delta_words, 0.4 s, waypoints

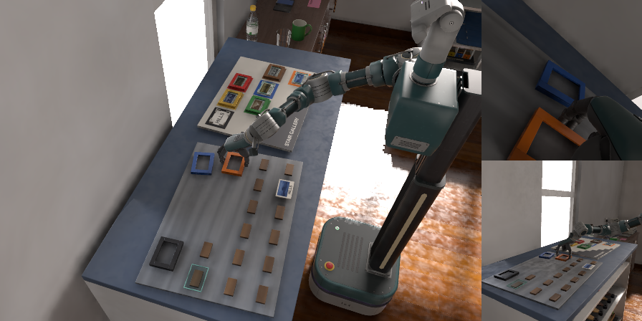R -9 1119 976, 1 100 1, -97 1 24, 71, tips 15 4 124, 24 89 125, 7 90 125, -9 40 61, -21 39 55. Base. Camera 1144, 1 75 66, 100 -1 0

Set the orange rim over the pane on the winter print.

R right 2 up 16 away 4 close 15t501524498i499487500m500490499r500501496l500501498 B500500500
